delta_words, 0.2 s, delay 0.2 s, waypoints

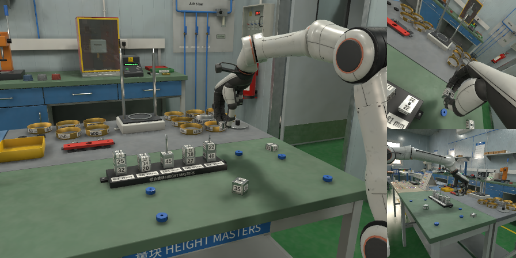R 117 307 1119, 0 100 0, -36 0 93, 29, tips 21 43 176, 33 93 178, 9 93 177, -14 60 80, -31 59 72. Base. Camera 1219, 0 29 96, 100 -1 0

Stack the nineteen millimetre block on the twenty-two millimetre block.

R left 47 up 16 near 71 tipnear 1 close 15t503530489i498484495m499485494r500500500l501500500 B500500499
